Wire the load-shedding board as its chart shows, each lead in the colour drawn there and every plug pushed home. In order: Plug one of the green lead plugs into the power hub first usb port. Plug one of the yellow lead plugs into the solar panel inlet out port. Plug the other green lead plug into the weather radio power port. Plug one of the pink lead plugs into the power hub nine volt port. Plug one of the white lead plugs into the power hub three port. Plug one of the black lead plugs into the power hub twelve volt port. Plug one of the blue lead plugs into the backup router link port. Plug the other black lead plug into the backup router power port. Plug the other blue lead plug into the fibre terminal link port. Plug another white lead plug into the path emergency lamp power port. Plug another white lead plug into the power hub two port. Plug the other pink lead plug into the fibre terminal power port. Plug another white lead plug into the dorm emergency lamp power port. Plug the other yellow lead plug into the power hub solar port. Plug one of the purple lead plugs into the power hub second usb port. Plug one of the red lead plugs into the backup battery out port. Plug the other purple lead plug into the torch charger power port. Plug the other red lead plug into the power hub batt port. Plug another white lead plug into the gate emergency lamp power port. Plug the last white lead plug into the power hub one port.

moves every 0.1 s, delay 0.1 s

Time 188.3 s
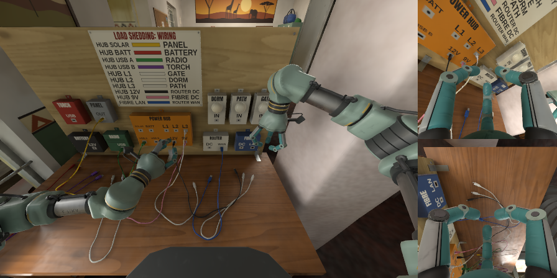C536 R556585355500600500450500413029t500477633i519511633m480511632e605544307 L461587357530500595516402495033t500524647i521488647m479488647e375581283 E500536

R501517506500507500500 L518499513e518500522
R501531511500511500500 L532499522e530505533
R501540515500515500500 L543499526
R502548518500518500500 L554498519
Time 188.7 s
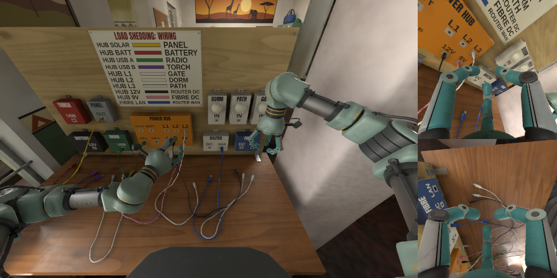C536 R556594359500600500441500419029t500477633i519511633m480511632e604550309 L469587364530500595516401495033t500524647i521488647m479488647e384582293 E500536

R502552519500520500500 L559498507
R501555519501520500500 L556499489
R500556518501519500500 L549499476
R501556517501518500500 L538499472
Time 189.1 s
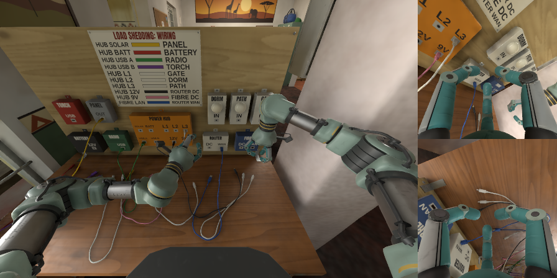C536 R556613365500600499424500435029t500477633i519511633m480511632e600561310 L488587363530500595517402495033t500524647i521488647m479488647e400590303 E500536

R500556515501515500500 L527498476
R500553510501511500500 L515498486
R500548505
R500538501501503500500 L501499497
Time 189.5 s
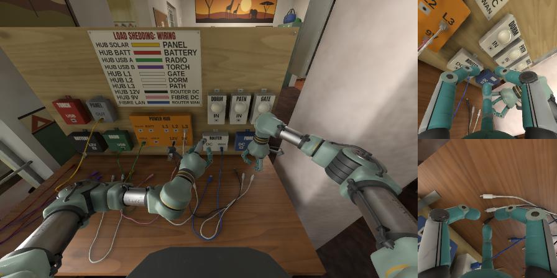C536 R557632370500600499415500447029t500477633i519511633m480511632e596573311 L495587357530500595517402495033t500524647i521488647m479488647e408595305 E500536

R500528499 L500499498
R499516499
hold
hold
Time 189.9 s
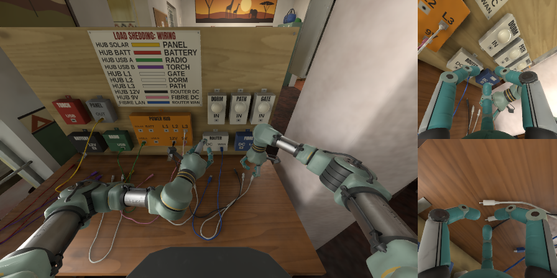C536 R557640370500600500414500448029t500477633i519511633m480511632e595577311 L495587357530500595517402495033t500524647i521488647m479488647e409595305 E500536

hold
hold
R491498502500503500500
R482498506500506500500
R468498511500510500500
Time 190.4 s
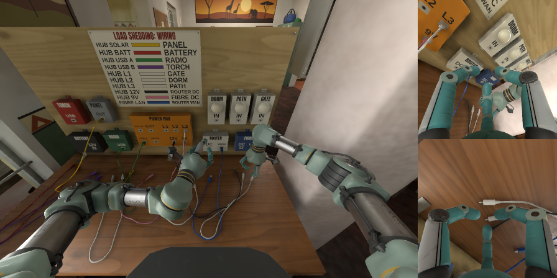C536 R554640371500600500413500451029t500477633i519511633m480511632e592577312 L495587357530500595517402495033t500524647i521488647m479488647e408595305 E500536

R460498515500514500500
R456498516500515500500
R457498516501515500500
R464498513501513500500
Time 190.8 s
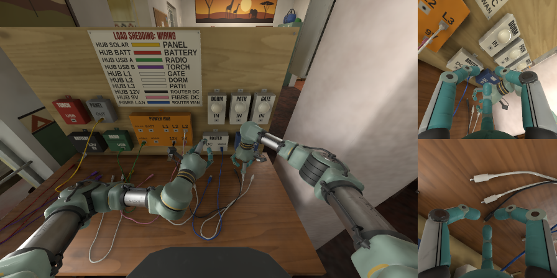C536 R541640377500600499406500466029t500477633i519511633m480511632e578576317 L495587357530500595516402495033t500524647i521488647m479488647e409595305 E500536

R473498510501510500500
R484499505
hold
R498498499500501500500
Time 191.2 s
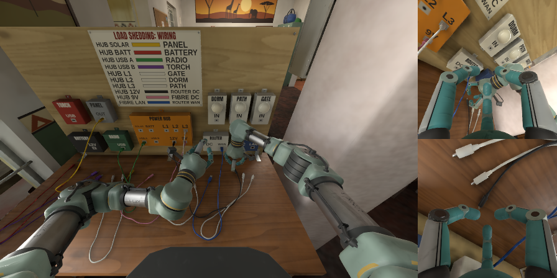C536 R533640380500600500403500474029t500477633i519511633m480511632e570576319 L496587357530500595516401495033t500524647i521488647m479488647e409595305 E500536

R500498498
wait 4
R501498498
R502498498
hold
hold
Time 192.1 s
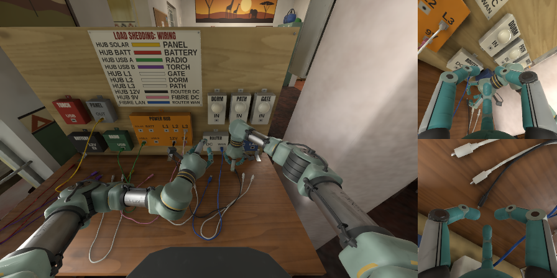C536 R534640380500600500403500475029t500477633i519511633m480511632e570576319 L496587357530500595516402495033t500524647i521488647m479488647e409595305 E500536

hold
R503509499501501500500
R505520500501502500500
R507528500
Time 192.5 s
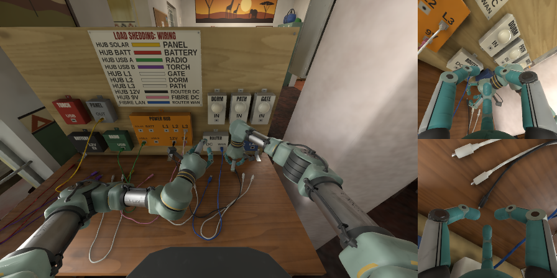C536 R534641380500600500403500475029t500477633i519511633m480511632e570576319 L496587357530500595516402495033t500524647i521488647m479488647e409595305 E500536

R505529500
R503524499500501500500
R501518498
hold
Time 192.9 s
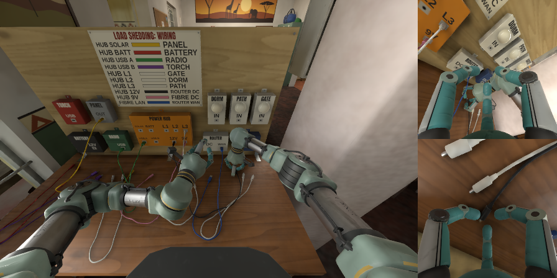C536 R536651380500600500403500477029t500477633i519511633m480511632e568581318 L495587357530500595516402495033t500524647i521488647m479488647e409595305 E500536

R500503498
hold
Rt500504500i497498500m503499500
Rt500505500i496498500m504498500
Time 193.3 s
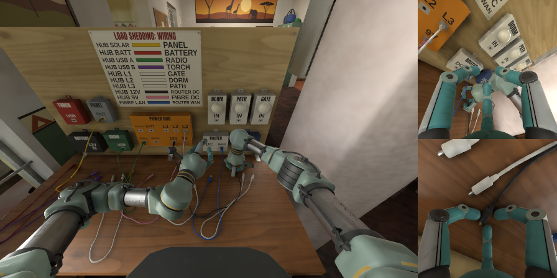C536 R536652381500600500403500477028t500478632i519511632m481511632e568583318 L496587357530500595516402495033t500524647i521488647m479488647e409595305 E500536

hold
Rt500503501i496498501m504498501
Rt500503501m503498501
Rt500503501i497498501m504498501
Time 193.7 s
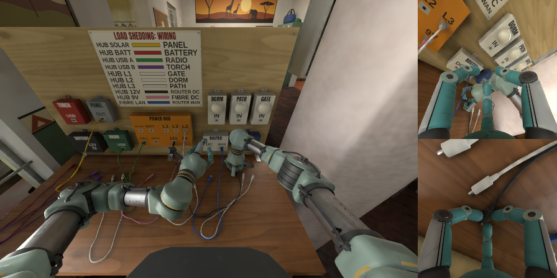C536 R536652381500600500403500477018t500483632i515508632m485508632e567583318 L496587357530500595516402495033t500524647i521488647m479488647e409595305 E500536

Rt500498500i500500501m504498500
Rm504498500
Rm504497500
Ri501501500m504497500
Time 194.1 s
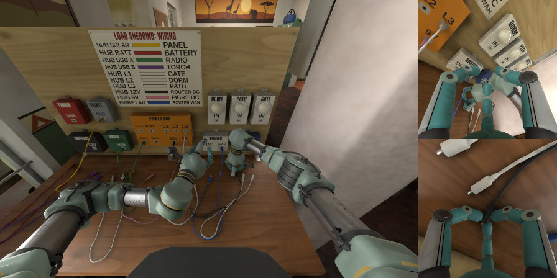C536 R536652381500600500403500477015t500482632i514508632m490506632e567582318 L496587357530500595516401495033t500524647i521488647m479488647e409595305 E500536

Rm504498500
Rt500501500i498500500m501500500
Rt500504499i495497498m503498498
Rt500507497i492495495m505496495
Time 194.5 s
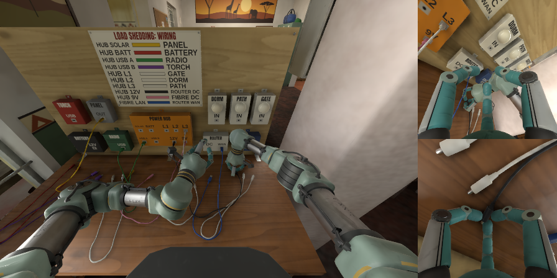C536 R536652381500600500403500477012t500482632i513507632m492505632e567583318 L496587357530500595516402495033t500524647i521488647m479488647e409595305 E500536

Ri493495495m506495494
Rt500507497i494496497m506495495
Ri497497498
Ri497497499
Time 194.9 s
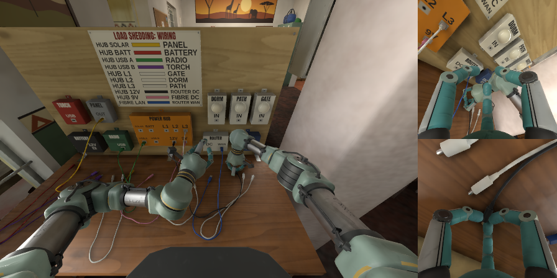C536 R536653381500600500403500477007t500484631i509506630m494505630e567583318 L495587357530500595516402495033t500524647i521488647m479488647e409595305 E500536

hold
hold
Rt500503499i499498499m502497498
Rt500500499i500500499m500499500
Rt500498500i501501500m499501500
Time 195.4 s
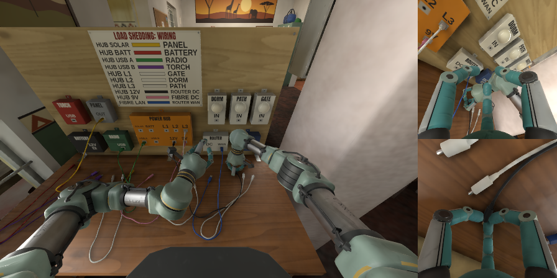C536 R536653381500600500403500477008t500484631i509506630m494505631e567583318 L496587357530500595516402495033t500524647i521488647m479488647e409595305 E500536

Rt500497500i503501500m498501500
Rt500496500i504502500m496502500
Rt500492501i508504501m488506501
Rt500491502i508504502m486507502
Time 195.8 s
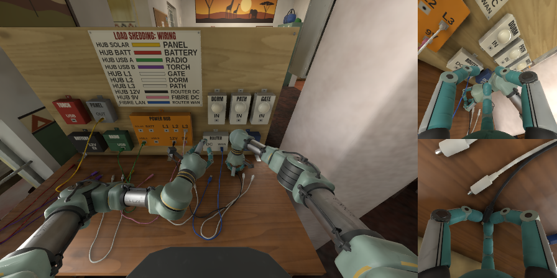C536 R536653381500600500403500477012t500482630i511507630m492506630e567583318 L496587357530500595516402495033t500524647i521488647m479488647e409595305 E500536

Rt500491503m486507502
Ri505502502m489505502
Rt500492502i504501502m494502502
Rt500502502i502501502m500499502
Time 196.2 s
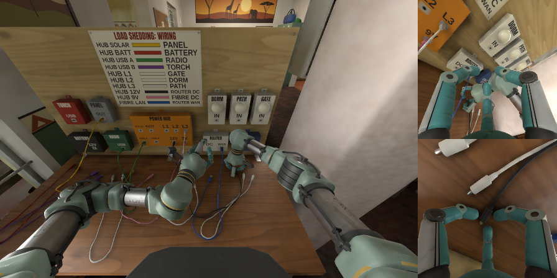C536 R536652381500600500403500477033t500474631i519511631m478513631e568583318 L496587357530500595516401495033t500524647i521488647m479488647e409595305 E500536

Rt500496502i498499499m503498499
Rt500501500i494497497m507496497
Rt500505497i491495495m511493495
R501500497500499500500
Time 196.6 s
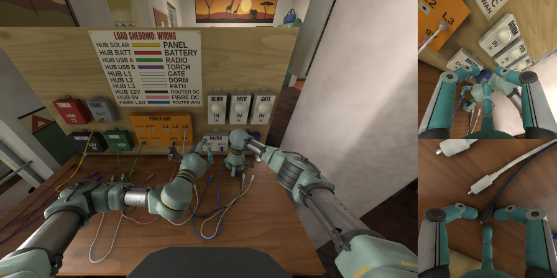C536 R536653381500600500403500477029t500473631i516509630m482511630e567583318 L496587357530500595516402495033t500524647i521488647m479488647e409595305 E500536

R501497496500497500500i496498498
R501495495500494500500t500501503i508504505m493504505
R501495494500491500500i509505505m492505505
R501497493500490500500
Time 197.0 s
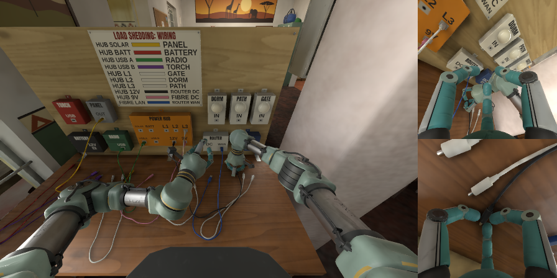C536 R536652380500600500404500473022t500477631i514508630m485508630e569583317 L496587357530500595516402495033t500524647i521488647m479488647e409595305 E500536

R501501494500491500500
R501502495
hold
R501501497500499500500
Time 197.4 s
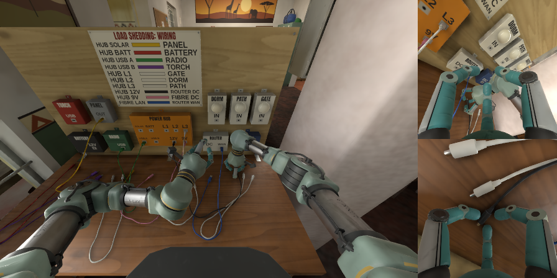C536 R536652379500600500407500464029t500478632i519511632m481511632e571583317 L496587357530500595516402495033t500524647i521488647m479488647e409595305 E500536

Rt500499501m499501501
Rt500505501i497498501m504498501
hold
Rt500505500i496498500
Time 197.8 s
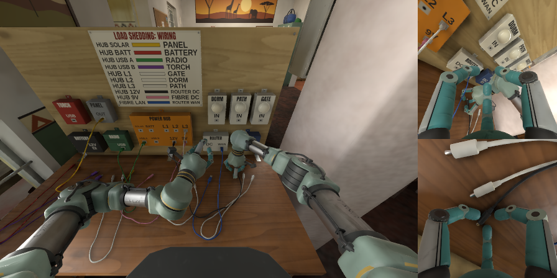C536 R536652379500600501407500463026t500480633i518511632m482510632e571583317 L496587357530500595516402495033t500524647i521488647m479488647e409595305 E500536

Rt500504500i496497500m504498500
Rt500503500i496497500m504498500
Rt500498500i501500500m504498500
Rt500499500i500499500m501500500
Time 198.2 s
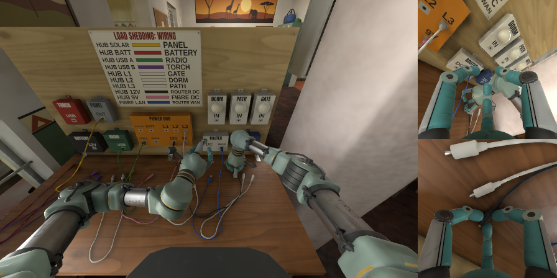C536 R536652379500600500407500463017t500484633i515509632m486508633e571583317 L496587357530500595516402495033t500524647i521488647m479488647e409595305 E500536

Rt500502498i497498498m502499498
Rt500506497i493496496m505497496
Rt500507496i491495494m507496495
Rt500506497i493495495
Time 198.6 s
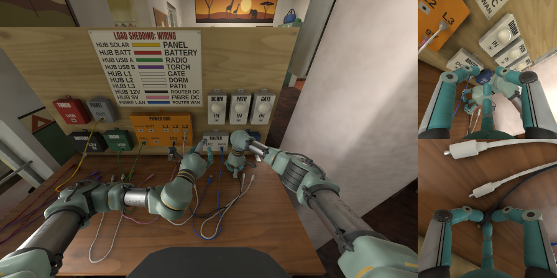C536 R536653379500600500407500463014t500484631i513508631m489507630e571583317 L496587357530500595516402495033t500524647i521488647m479488647e409595305 E500536

Ri494494496m504496498
Rt500506498i497495499m502496499
Ri498495499m501495499
hold
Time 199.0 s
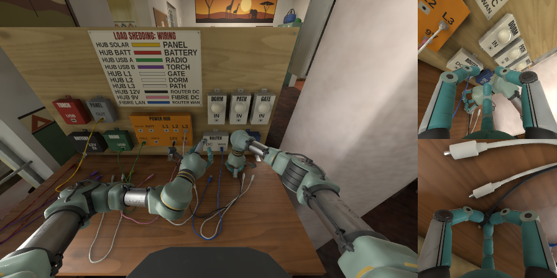C536 R536653379500600500407500463010t500484631i509507630m492507630e571583317 L496587357530500595516402495033t500524647i521488647m479488647e409595305 E500536

hold
R500495498
R500488497500501500500
R500477493500503500500t500507496i499494498m501494498
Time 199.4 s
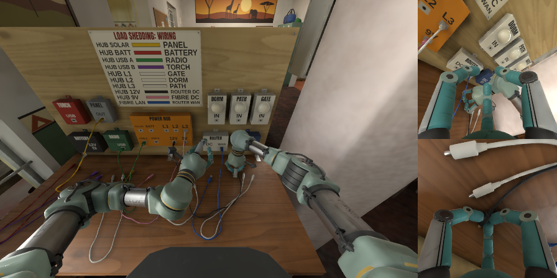C536 R536652378500600500407500463010t500484632i509507630m491507630e571583317 L496587357530500595516402495033t500524647i521488647m479488647e409595305 E500536

R500466488500506500500 L502498497
R500454481500510500500 L508497493499501497500
R500445475500513501500 L517497488497503494500e514505504
R500438472500517501500 L529496482496504489500e524511505
